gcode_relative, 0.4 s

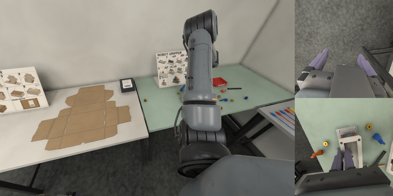R -112 -741 908, 0 1 -100, 34 -94 -1, 11. L 488 -49 775, 0 0 -100, 0 -100 0, 94. Base. Head -84 44. Camera 169 -82 1448, 8 -72 -69, -99 -10 0

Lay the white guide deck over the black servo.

T1 G91 G1 X-0.3 Y-0.6 Z-9.1 A0.0 B0.0 C0.0 S0.0
